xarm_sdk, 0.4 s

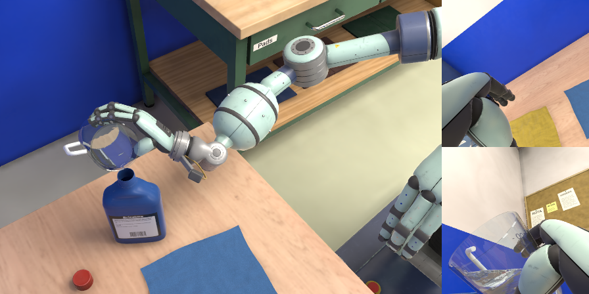R 775 -554 241, 85 -47 -21, -8 -53 85, 87, tips 15 -7 124, 21 95 125, 4 95 126, -13 95 122. L 593 -19 437, 0 0 -100, -100 0 0, 96, tips 15 12 123, 21 -106 124, 4 -106 125, -13 -107 122. Camera 998 69 953, -42 -49 -76, -76 65 0
right.set_servo_cartesian([775.1, -554.3, 241.3, 104.1, -29.3, 54.0])
right.set_gripper_position(766)
right.move_thumb(15.3, -6.6, 124.3)
right.move_index(20.9, 94.5, 125.1)
right.move_middle(3.9, 95.4, 125.8)
right.move_ring(-12.6, 95.4, 122.0)
left.set_servo_cartesian([592.8, -18.8, 436.8, 180.0, 0.1, -90.0])
left.set_gripper_position(850)
left.move_thumb(15.0, 12.0, 123.1)
left.move_index(21.1, -105.6, 124.2)
left.move_middle(4.0, -106.2, 125.3)
left.move_ring(-12.6, -106.9, 121.5)

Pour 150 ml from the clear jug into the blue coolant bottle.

right.set_servo_cartesian([775.0, -556.0, 252.0, 99.5, -21.3, 56.0])
right.set_gripper_position(635)
right.move_thumb(15.4, 22.1, 127.3)
right.move_index(21.0, 74.1, 125.9)
right.move_middle(3.9, 84.5, 125.6)
right.move_ring(-12.3, 87.0, 122.4)
left.set_servo_cartesian([592.2, -18.8, 437.1, 180.0, 0.1, -90.0])
